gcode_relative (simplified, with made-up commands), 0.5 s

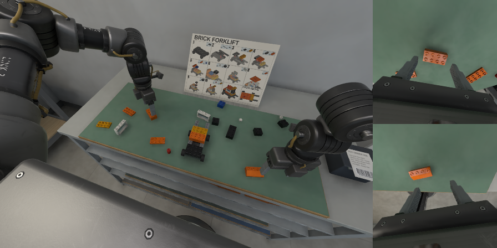R 390 -190 100, 0 0 -100, 27 -96 0, 70. L 537 354 76, 0 0 -100, -63 -78 0, 77. Base. Head 19 52. Camera 121 25 583, 59 20 -78, 33 -94 0

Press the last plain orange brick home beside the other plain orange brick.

T2 G91 G1 X0.8 Y-0.7 Z-34.6
